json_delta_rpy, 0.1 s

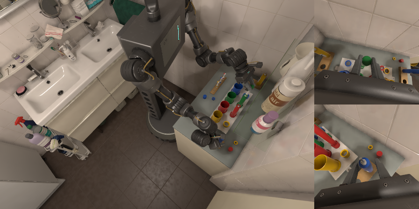R 553 -257 102, 51 43 -74, 64 -76 0, 48. L 594 63 254, 64 -13 -76, -20 -98 0, 25. Base. Camera 470 -590 1093, -34 34 -88, 87 47 -16

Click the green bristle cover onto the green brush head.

{"left": {"position": {"x": 0.2, "y": -0.1, "z": -2.1}, "grip": 0.14}}
